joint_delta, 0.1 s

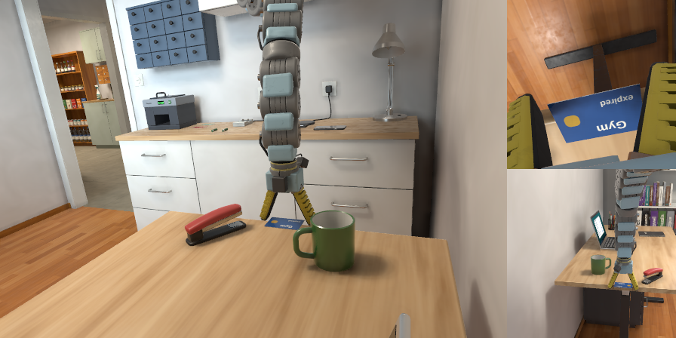R joints -58 28 20 -13 9 -11 9, 580 255 -5, 0 0 -100, -1 100 0, 92. Torso joints 427. Camera 1295 527 357, -86 -43 -28, -42 90 -9

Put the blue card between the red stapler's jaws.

R500500500500500500500481
